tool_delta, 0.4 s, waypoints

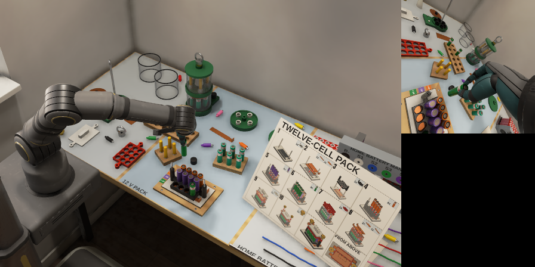R -50 1030 1041, 1 100 0, 5 0 100, 6, tips 13 26 104, 13 52 105, 5 38 53. Base. Camera 2029, 0 69 72, 100 0 0

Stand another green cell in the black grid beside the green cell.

R486425523500501473494t501509497i501492497m500500501 B500500500
